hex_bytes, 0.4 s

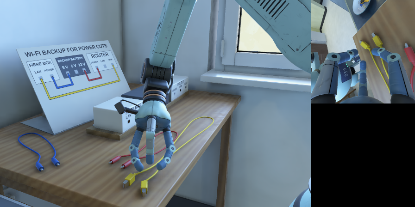R -11 316 578, -5 67 -74, 5 74 67, 35, tips 0 -23 147, 25 19 149, -20 11 147. Base. Camera 1144, 0 29 96, 100 0 0

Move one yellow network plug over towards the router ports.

7FE80B7F8800800800C988008008007FA7F27FE800800800800800800
